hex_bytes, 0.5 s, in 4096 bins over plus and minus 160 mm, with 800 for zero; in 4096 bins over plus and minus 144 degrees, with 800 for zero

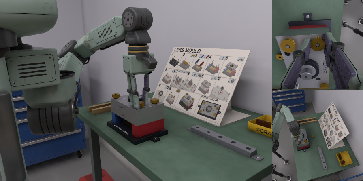R 5 206 690, 0 100 0, -88 0 -48, 26. Base. Camera 1188, -1 24 97, 100 4 0

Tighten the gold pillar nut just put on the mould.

8008008007FC7FBB7BFF5800800800
